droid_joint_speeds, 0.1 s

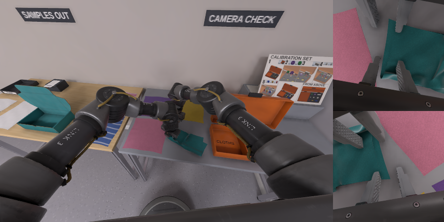R joints 84 -3 -130 39 -61 40 0, 600 -102 18, -23 13 -96, 62 78 -4, 32. L joints 84 -11 -116 75 -60 -16 138, 530 -71 18, 27 -7 -96, -62 -78 -12, 33. Torso joints 814. Base. Head -5 46. Camera 130 -7 661, 69 -6 -72, -9 -100 0

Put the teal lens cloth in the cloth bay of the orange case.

[0.01, 0.05, 0.05, 0.08, -0.01, -0.06, 0.00, 0.70, -0.02, 0.07, 0.03, 0.04, 0.08, 0.02, -0.04, 0.70, 0.000, 0.000, 0.000, 0.00, 0.00, 0.00]
